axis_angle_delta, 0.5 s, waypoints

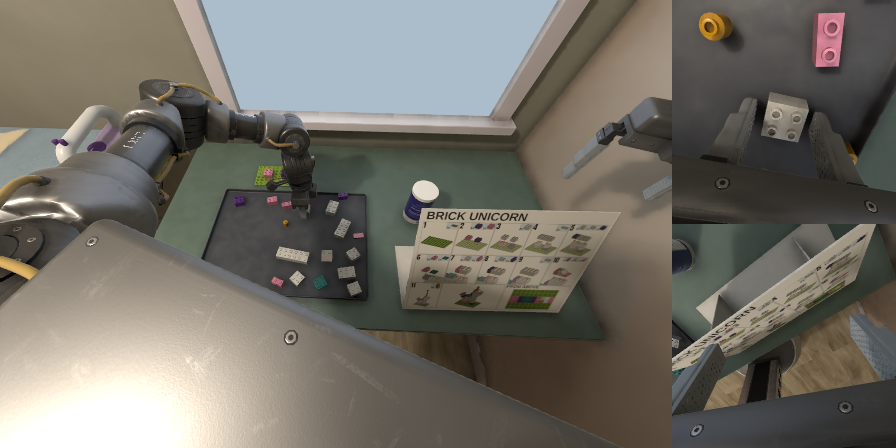R 543 -287 387, 0 0 -100, 0 -100 0, 110. L 511 307 22, 0 1 -100, 94 34 0, 47. Head 23 58. Camera 114 27 694, 48 20 -85, 39 -92 0

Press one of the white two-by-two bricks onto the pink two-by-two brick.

right position: 0.0 0.0 0.0
left position: 0.0 0.0 0.0; rotation: -0.22 -0.96 0.19 0.1; gripper: 2.7
